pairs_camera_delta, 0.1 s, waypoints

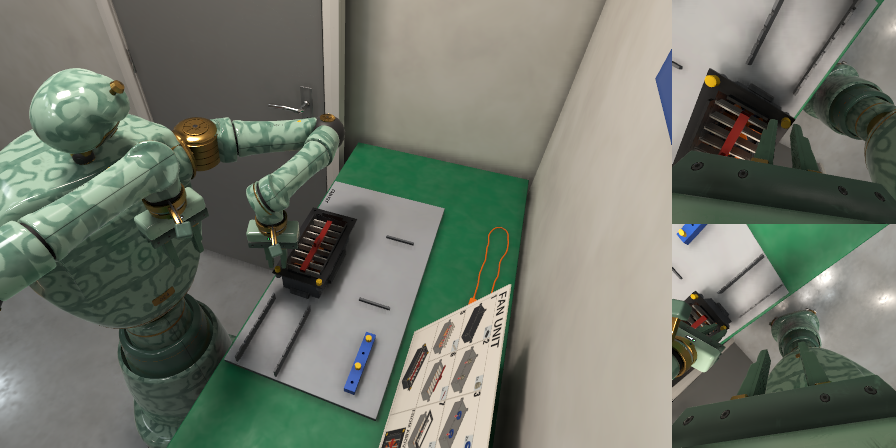R -285 55 830, 2 70 71, -68 53 -51, 40. L -140 91 1045, 0 71 70, -100 -2 3, 20. Camera 918, -1 -71 -71

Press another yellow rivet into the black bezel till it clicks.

R: position x=+0 y=+0 z=+0 | L: position x=+18 y=+7 z=-24 rotation rx=+0.1 ry=+0.1 rz=-0.2 grip=-1
